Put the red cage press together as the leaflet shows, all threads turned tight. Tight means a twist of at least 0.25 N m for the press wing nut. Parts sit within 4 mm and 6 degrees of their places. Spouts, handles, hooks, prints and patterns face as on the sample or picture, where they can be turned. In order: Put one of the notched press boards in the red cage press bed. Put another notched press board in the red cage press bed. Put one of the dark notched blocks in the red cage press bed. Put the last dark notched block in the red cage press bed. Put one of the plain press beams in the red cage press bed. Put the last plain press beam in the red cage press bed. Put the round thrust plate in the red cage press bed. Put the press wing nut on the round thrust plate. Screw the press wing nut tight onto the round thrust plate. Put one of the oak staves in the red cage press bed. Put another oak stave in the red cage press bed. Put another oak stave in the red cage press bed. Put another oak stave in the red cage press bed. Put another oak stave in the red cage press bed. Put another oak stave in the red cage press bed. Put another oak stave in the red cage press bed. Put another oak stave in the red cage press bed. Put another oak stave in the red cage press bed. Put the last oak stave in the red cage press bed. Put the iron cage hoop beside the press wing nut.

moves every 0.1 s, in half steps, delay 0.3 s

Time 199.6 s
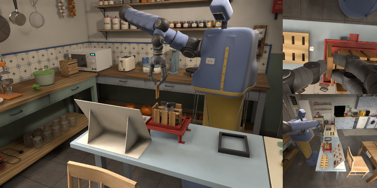C519 R526594578500600500591500459003t500486676i515512677m485512678e475482670

R593512406e535492378
R582538410498500496500e530510378
R564566428e517534391
R539588454e500552416
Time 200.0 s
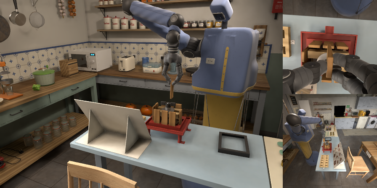C519 R547589561500600500591500458003t500486676i515512677m485512678e484472645

R517592477e487560444
R504580493e482554466
R500558500e481542482
R500538503e487530491
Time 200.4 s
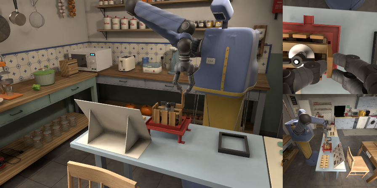C519 R559602546501600500591499458003t500486676i515512677m485512678e489476621

R502520501
hold
hold
hold
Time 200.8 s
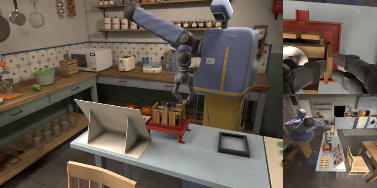C519 R559615545502600499591498458003t500486676i515512677m485512678e487484615

R500508506498498499500
R499520510497496500500
R501530508
R503532503499498502500
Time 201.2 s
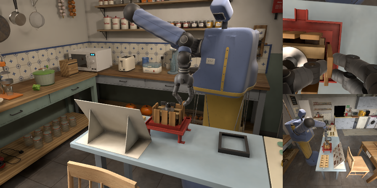C519 R559616545502600499591498459003t500486676i515512677m485512678e487485615

R504528501
R504520501
R503510503
hold
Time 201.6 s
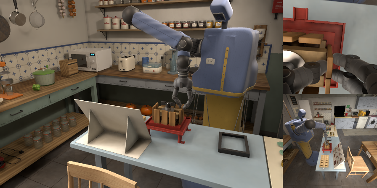C519 R558623546502600498592497460003t500486676i515512677m485512678e485489614

hold
R503496500
Rt500521490i500483493m500483492
Rt500507497i500494498m500494498
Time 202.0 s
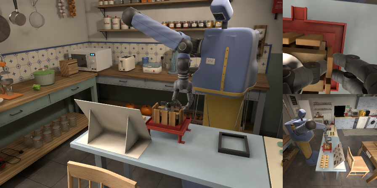C519 R558625547502600498592497460003t500486676i515512677m485512678e485492613

Rt500499500i500501500m500501500
Rt500498500i500502500m500502500
Rt500497500i500503500m500503500
Rt500497500i500504500m500504500
Rt500497500
Ri500503500m500504500
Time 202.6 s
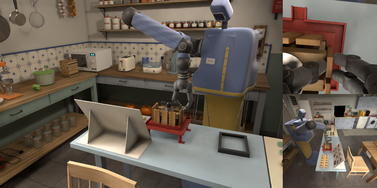C519 R558625546502600498592497460008t500484676i515514678m485514678e485492613

Ri500502500
Rt500499500i500502500
R503496500m500501500
R503488500e499492507
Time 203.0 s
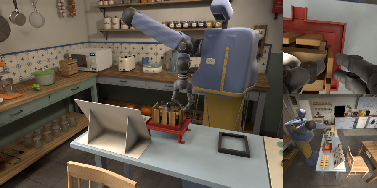C519 R558625546502600498592497460015t500480676i515518678m485518678e485491613

R503478500t500499500e501486511
R504462501e501480517
R503452503e501476524
R503450503e502474525
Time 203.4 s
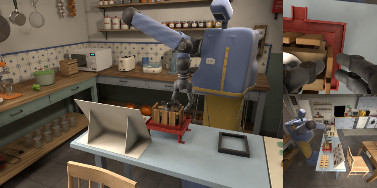C519 R558624546502600498592497460018t500479676i515520678m485520678e485491613

R504456501
R503468500
R503480500
R503490500
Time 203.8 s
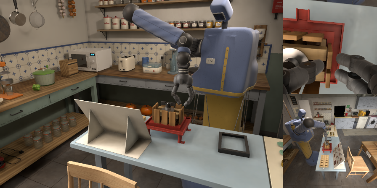C519 R558616547502600498592497460018t500479676i515520678m485520678e486485617

hold
hold
hold
hold
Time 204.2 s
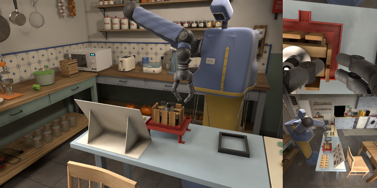C519 R558611546502600498592497460018t500479676i515520678m485520678e487483619

R504484501t500491500i500509500m500509500
R510468498t500483500i500517500m500518500
R525456489t500476500i500524500m500524500
R542458478t500474500i500526500m500526500e531474476
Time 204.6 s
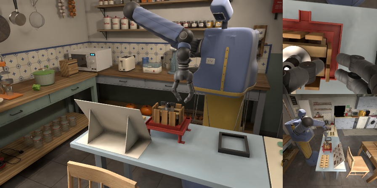C519 R558611546502600498592497460018t500479676i515520678m485520678e487483619

R568490463502498501500t500474500i500527500m500527500e540486440
R587526453t500474500i500527500m500527500e548510407
R597556448t500473500i500526499m500527499e550530388
R595566447500498500500t500473500i500527500m500524500e555538386
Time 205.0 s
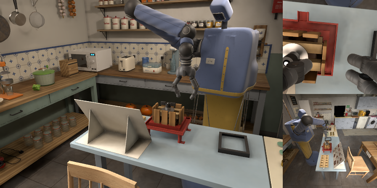C519 R562604544502600498592497460067t500454676i515544678m485544678e490478617

R595572452t500481500i500515501m500517500e558546389
R595572452500498500500i500511500m500511500e562550393
R595572452500498500500t500496499i500505499m500506499e567556397
R595570450e569558404
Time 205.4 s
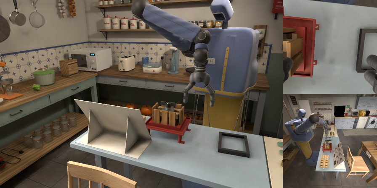C519 R581614533501600499592499462137t500419677i515579679m485578679e503481595

R595572450498498499500t500499500e572560409
R594572451498496499500
R586568455
R576560460
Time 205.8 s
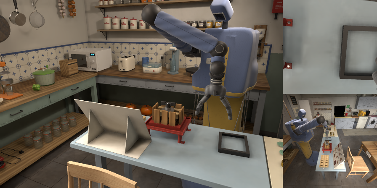C519 R600629523500600500593500463152t500409676i515590678m485590678e518492572

R560552470499500502500
R545544478e544536464
R529532485e527524478
R516520493
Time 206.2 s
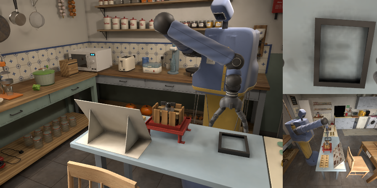C519 R618643513501600501594500465152t500408677i515590678m485590678e534504556

R507508498
R503502500
hold
hold
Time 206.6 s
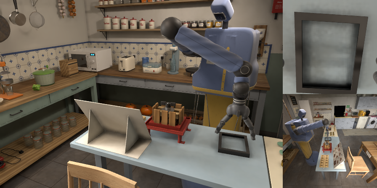C519 R624651509500600501594501465152t500408677i515590678m485590678e541509550

hold
hold
R499506502
R497518500
R494530500
